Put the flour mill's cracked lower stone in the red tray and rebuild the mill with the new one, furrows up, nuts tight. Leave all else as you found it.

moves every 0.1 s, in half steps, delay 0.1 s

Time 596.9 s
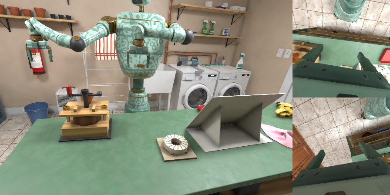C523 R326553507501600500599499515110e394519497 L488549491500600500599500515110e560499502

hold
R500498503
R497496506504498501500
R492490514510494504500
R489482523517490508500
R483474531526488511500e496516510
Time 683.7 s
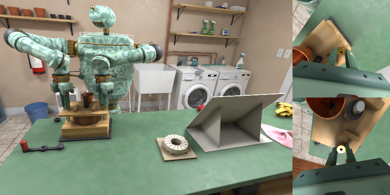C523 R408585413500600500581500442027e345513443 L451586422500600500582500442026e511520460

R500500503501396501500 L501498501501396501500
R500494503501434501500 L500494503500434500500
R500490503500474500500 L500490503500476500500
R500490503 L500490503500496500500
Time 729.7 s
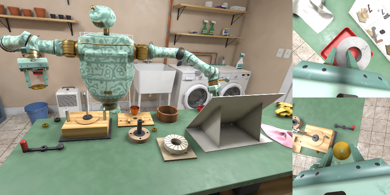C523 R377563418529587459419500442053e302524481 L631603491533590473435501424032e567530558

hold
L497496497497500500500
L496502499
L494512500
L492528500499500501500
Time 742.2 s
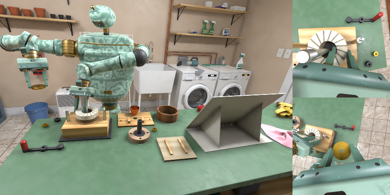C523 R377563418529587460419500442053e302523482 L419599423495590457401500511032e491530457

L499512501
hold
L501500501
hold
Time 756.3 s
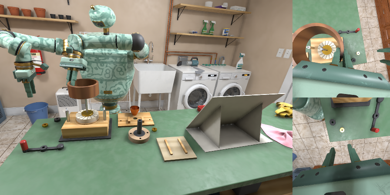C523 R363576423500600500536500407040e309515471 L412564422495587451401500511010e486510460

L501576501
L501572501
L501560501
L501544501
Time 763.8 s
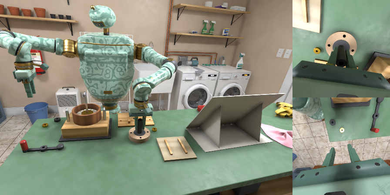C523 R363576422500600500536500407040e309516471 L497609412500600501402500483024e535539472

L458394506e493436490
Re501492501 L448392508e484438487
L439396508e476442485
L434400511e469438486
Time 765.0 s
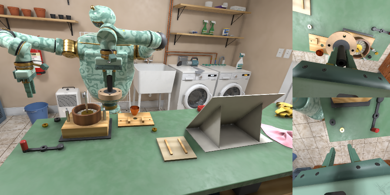C523 R363576422500600500536500407040e309514471 L458556418500600501402500483024e513505464

L398456515e414472497
L400474516e415482498
L415502515e431500496
L441526512e453514493
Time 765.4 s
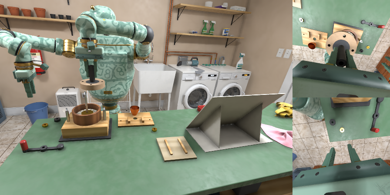C523 R363576422500600500535500407040e309514471 L437548421500600501402501483024e495499463

L472534506e480516495
L492526503
R500498503 L501514501
L503502503
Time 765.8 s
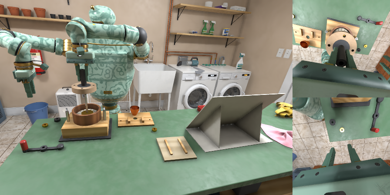C523 R363576422500600500536500407040e309514471 L428556422500600500402500483024e489503462

hold
L501494501
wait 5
L501494504
hold
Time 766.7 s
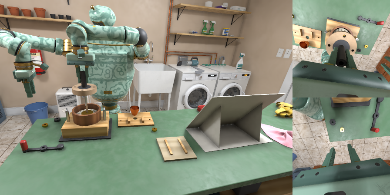C523 R362576422500600500535500407040e309514471 L429556422500600500402500483024e490503462

hold
L500492503
hold
L500494503
L500500503
L500506503499502501500
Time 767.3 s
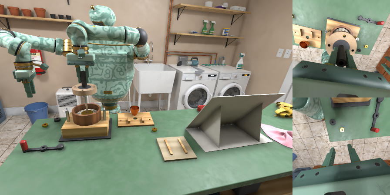C523 R362576422500600500535500407040e309514471 L429556423500600500402500483024e490503462

L500508503
L500504503500500500500
L501498501
L500494503
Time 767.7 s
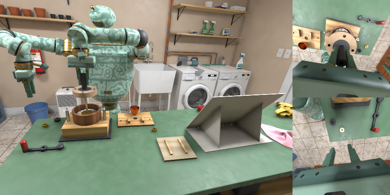C523 R363576422500600500535500407040e309514471 L429559423500600500401500483024e490505461

hold
hold
L501506501
L501522501
L501544501
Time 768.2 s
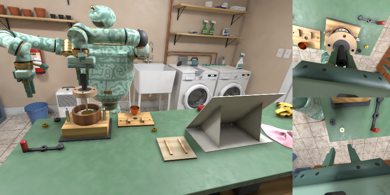C523 R362576423500600500535500407040e309514471 L429561423500600500401500483024e491507461

L501560501
L500570503
L500570503e504540493
L503566503e501538493
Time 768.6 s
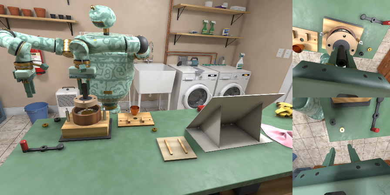C523 R362576422500600500535500407040e309514471 L429575422500600500401500483024e492516458

L503558503e500534494
L501536501e496522496
L501514501e499510499
hold
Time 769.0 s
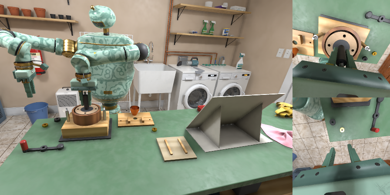C523 R362576422500600500535500407040e309515471 L429586422500600500401500483024e491521458

hold
hold
L500502503500500500521
hold
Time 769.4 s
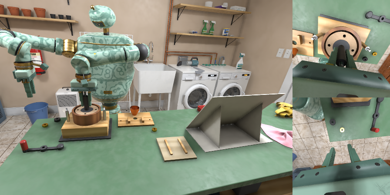C523 R362576422500600500535500407040e309514471 L429587422500600500401500483024e492521458

hold
hold
L500498500
L501488501
L501472501
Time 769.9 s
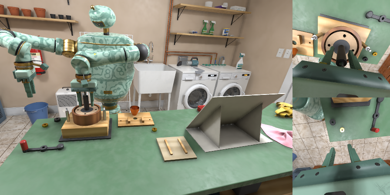C523 R362576423500600500536500407040e309514471 L429587423500600500401500483045e492521458

L500446503
L499426501
L499416501
L503416506500500500485e500446511
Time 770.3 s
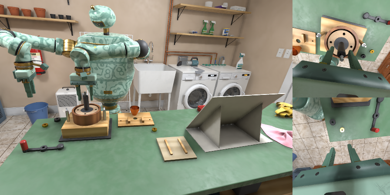C523 R362576423500600500535500407040e309514471 L429575423500600500401500483045e492513459

L521430513e523448514
L545452522
L574486533
L592518543
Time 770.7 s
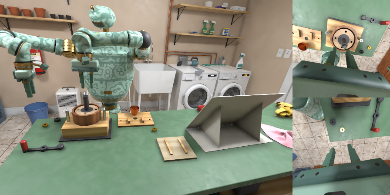C523 R362576423500600500535500407040e309515471 L435562426500600499401500483030e502505462

L597544544
L595556543
L591568542
L587572540
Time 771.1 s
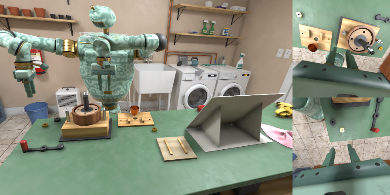C523 R363576423500600500535500407040e309515471 L453570433500600499401500483030e518509465

L582580539
L575582535
L567588532e555548532
L560590531e546552531
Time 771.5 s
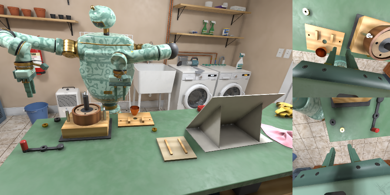C523 R363576423500600500535500407040e309515471 L470586441500600499401499483030e535520471

L543578522
L527560512
L513536504
L503514503
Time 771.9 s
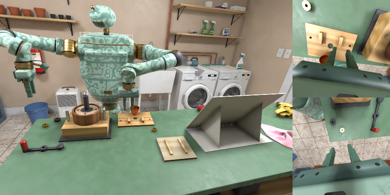C523 R363576423500600500535500407040e309514471 L480603445500600500401500483030e543531477

hold
hold
hold
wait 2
L499500499
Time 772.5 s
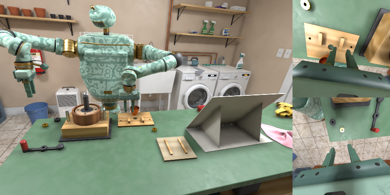C523 R363576423500600500535500407040e309514471 L480604445500600500401500483030e543531477

hold
hold
hold
L500508500
L500520500500498500500
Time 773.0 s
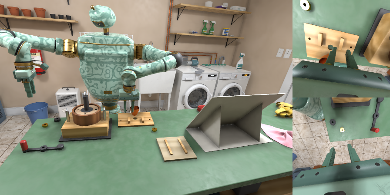C523 R363576423500600500535500407040e309514471 L480605445500600500401500483030e543531476

L500536500
L500548500
L501552501
L503546500
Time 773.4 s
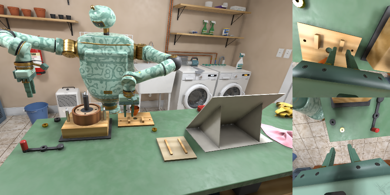C523 R363576423500600500535500407040e309514471 L480614445500600500402500482030e542538476

L500530500
L500514500
L499504501
hold
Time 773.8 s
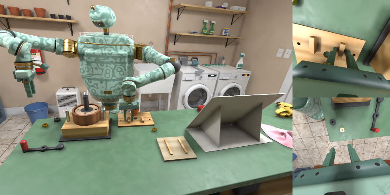C523 R363576423500600500535500407040e309514471 L480619445500600500402500482030e541540476

hold
L501498501500500500470
hold
hold
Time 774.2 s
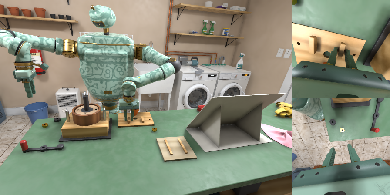C523 R362576423500600500535500407040e309514471 L480619445500600500402500482013e541540476

hold
hold
L500500500
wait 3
L500486500
L500466500
L497434500
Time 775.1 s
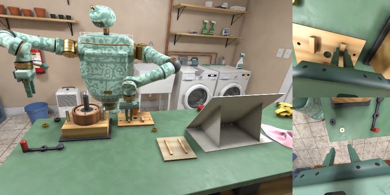C523 R363576423500600500535500407040e309514471 L480617445500600500402499482013e541540476

L496408499
L487390496
L479384490
L467386485
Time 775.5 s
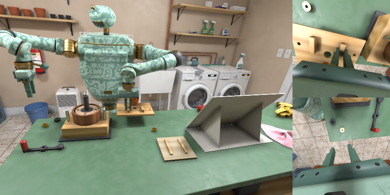C523 R363576423500600500535500407040e309514471 L478598444500600499402499482013e542529476

L459390479
L447398474
L437404469
L426414464
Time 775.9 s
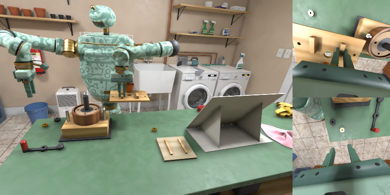C523 R363576423500600500535500407040e309514471 L469576439500600500402500482013e535515472

L419426460
L412438456
L409446453
L405456451e391480477
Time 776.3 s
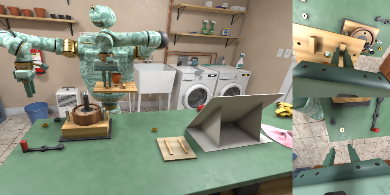C523 R363576423500600500535500407040e309514471 L451562430500600500402500482013e518505466

L401466450e382488483
L399478449e373500487
L401490447e371520494
Re500500500 L420514458e391544494
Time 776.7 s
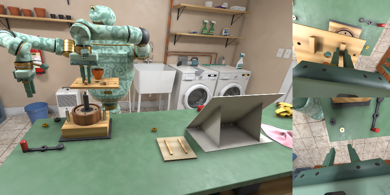C523 R362576423500600500535500407040e309514471 L430555419500600501402500482013e492503462

L442536471e418554495
L470542482e458540498
L493538493
L504534499
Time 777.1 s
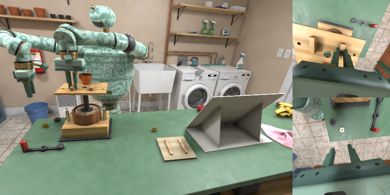C523 R362576423500600500535500407040e309514471 L419562414500600500402500482013e474512461

L504528501
L501518504
L500506503
L501500501
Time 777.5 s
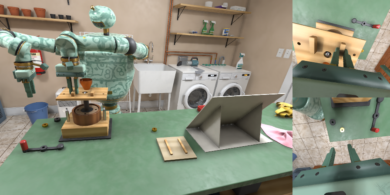C523 R362576423500600500535500407040e309515471 L419568414500600499402500482013e476515460

hold
hold
L500498503501500499500
hold
hold
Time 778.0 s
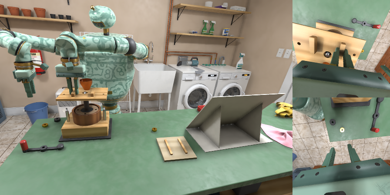C523 R362576423500600500535500407040e309515471 L419568414500600500402500482013e475515460

hold
hold
L503496503
hold
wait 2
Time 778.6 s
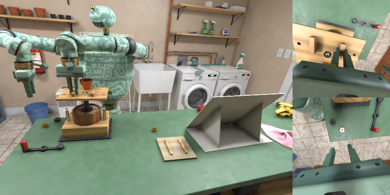C523 R362576423500600500535500407040e309515471 L420568414500600500402500482013e476515460

L500500503
L501502504
L503506503
L501508501
L501508501
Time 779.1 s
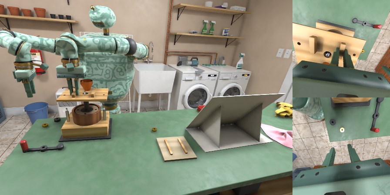C523 R363576423500600500535500407040e309515471 L420570414500600500402500482013e476516460

L500506503
L500504503
hold
hold
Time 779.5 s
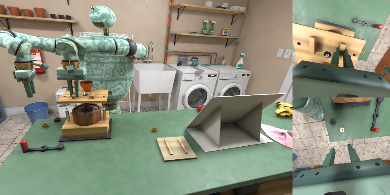C523 R362576423500600500535500407040e309515471 L420571414500600500402500482013e476517460

hold
L501508501
L501520501
L501534501
L501542501
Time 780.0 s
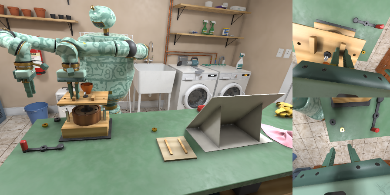C523 R362576423500600500535500407040e309515471 L420574414500600500402500482013e476518460

L501546501
L501542501
L501530501
L500514503
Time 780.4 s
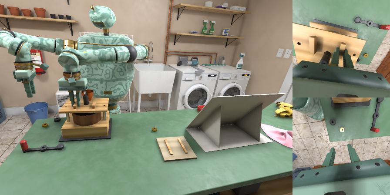C523 R362576423500600500535500407040e309515471 L420584414500600500402500482013e477524459

L501504501
hold
hold
L500504503e496496501
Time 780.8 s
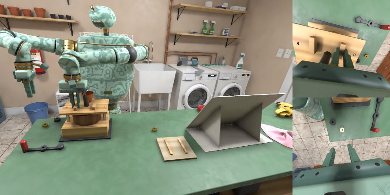C523 R362576423500600500535500407040e309515471 L420585414500600500402500482013e477526459

L500510503
L500510503
L500506503
L500502503
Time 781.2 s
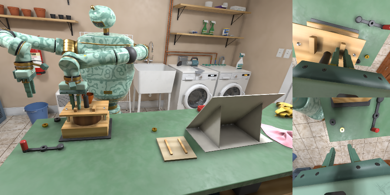C523 R362576423500600500535500407040e309514471 L420588414500600500402500482013e477526459

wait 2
R503510500 L501504501500500500517
R506522500 L501502501
R510544501 L501496501
R514564500 L500482500
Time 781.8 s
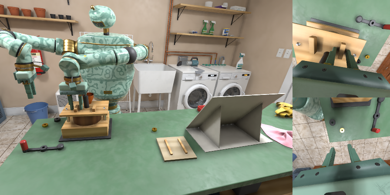C523 R363580422500600500535500407040e310516470 L420588414500600500402500482030e477526459

R518582501 L500468503
R521590501 L503458500500500500510
R521592501 L521456490500498500500
R520588500 L545464480500496500500
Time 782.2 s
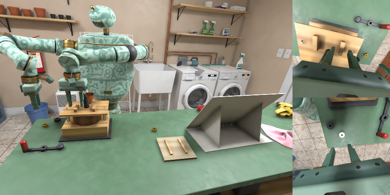C523 R367595422500600500535500407040e312520466 L420582414500600500402500482040e477523459

R516570498 L573478471500486500500
R511552500 L593492468500474500500
R506530500 L603504469500460500500e574492499
R503512500 L604510476500452500500e572488501
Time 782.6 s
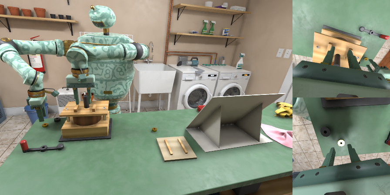C523 R370610422500600500535500406040e316526461 L434578408500600500404500472040e487521458

L605514485500448500500
L606518492500446500500
L606524500500446500500
R501500501 L603526506501446501500
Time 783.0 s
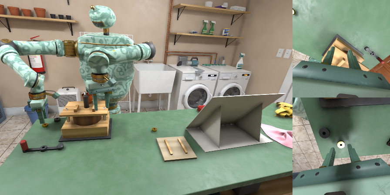C523 R370612422500600500535500406040e316527460 L459581404500600499424499435040e508519460

L603526512501446499500
L601528517501448499500e574498528
R499498501 L599530525500448500500e575492535
L596532530500446500500
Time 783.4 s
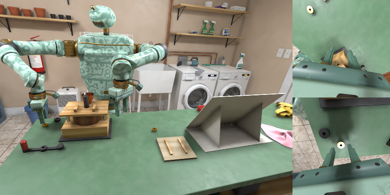C523 R370612422500600500535500406040e316527460 L480588407500600500455500411040e525519465

L595534537500446500500
L591540542501448501500
L588542547501452501500
L581546552501458499500
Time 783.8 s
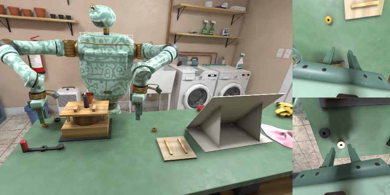C523 R370612422500600500535500406040e316527460 L500596414500600500492500400040e540521475

L574554553501468499500
L564560552500478500500
L546558539
L524546524e513516513
